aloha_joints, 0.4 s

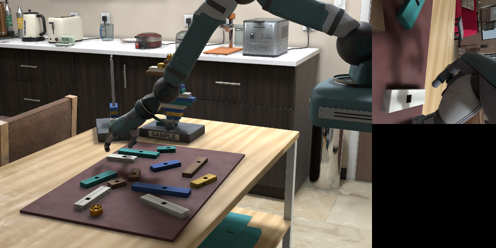R joints -18 58 92 -18 -47, 701 195 53, 45 -32 -84, 59 81 0, 38, tips 15 11 124, 15 83 125, 6 44 74. Torso joints 688. Base. Camera -113 1377 526, 43 -86 -27, -90 -44 -1
[-0.317, 1.005, 1.605, -0.311, -0.827, 0.39, 0.015, 0.011, 0.124, 0.015, 0.083, 0.125, 0.006, 0.044, 0.074, 0.688, 0.000, 0.000, 0.000]

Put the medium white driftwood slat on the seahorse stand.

[-0.320, 1.071, 1.577, -0.349, -0.826, 0.39, 0.015, 0.010, 0.124, 0.015, 0.083, 0.125, 0.006, 0.044, 0.074, 0.688, 0.000, 0.000, 0.000]
